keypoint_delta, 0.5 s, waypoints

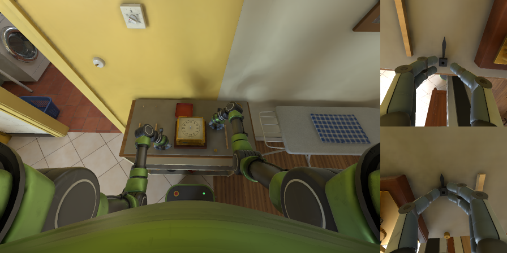R 182 920 462, 0 100 -1, 100 0 -4, 14, tips 0 -16 146, 12 15 147, -12 15 147. L -175 910 308, -3 100 -1, 100 3 -4, 24, tips 0 21 146, 12 -19 146, -12 -20 147. Base. Head 0 63. Camera 953, 0 89 45, 100 0 0

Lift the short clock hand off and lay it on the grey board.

R500503500490500501510500500t500495500i500504500m500505500 L500500500t500500500i500501500m500500500 B500500500
